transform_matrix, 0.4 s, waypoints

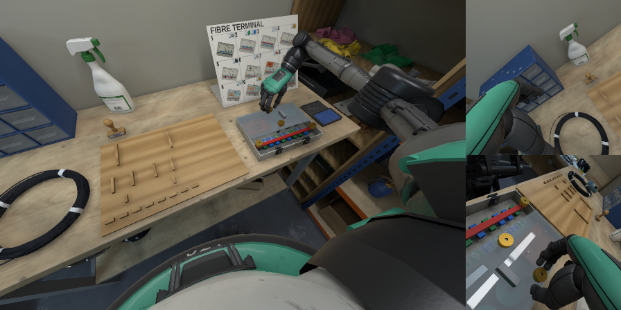R 537 -330 965, 0 1 -100, -31 95 1, 31, tips 15 24 124, 24 69 126, 6 70 125, -10 40 66, -21 39 60. L 361 378 1302, 0 -1 -100, -99 -16 0, 96, tips 15 12 123, 21 -106 124, 4 -106 125, -13 -107 122, -28 -104 102. Base. Head -18 52. Camera 95 -23 1363, 54 -19 -82, -30 -95 2
right matrix: -0.949 -0.314 0.003 0.537 -0.314 0.949 0.008 -0.330 -0.006 0.007 -1.000 0.965; gripper: 0.031; thumb: 0.015 0.024 0.124; index: 0.024 0.069 0.126; middle: 0.006 0.070 0.125; ring: -0.010 0.040 0.066; little: -0.021 0.039 0.060
left matrix: 0.164 -0.986 0.002 0.361 -0.986 -0.164 -0.006 0.378 0.006 -0.001 -1.000 1.302; gripper: 0.096; thumb: 0.015 0.012 0.123; index: 0.021 -0.106 0.124; middle: 0.004 -0.106 0.125; ring: -0.013 -0.107 0.122; little: -0.028 -0.104 0.102
base: 0.000 0.000 0.000
head: -0.307 0.906

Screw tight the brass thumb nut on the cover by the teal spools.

right matrix: -0.980 -0.198 0.003 0.537 -0.198 0.980 0.007 -0.329 -0.005 0.006 -1.000 0.963; gripper: 0.018; thumb: 0.015 0.029 0.124; index: 0.024 0.063 0.125; middle: 0.006 0.064 0.125; little: -0.021 0.039 0.059
left matrix: 0.164 -0.986 0.001 0.361 -0.986 -0.164 -0.006 0.378 0.006 0.000 -1.000 1.301
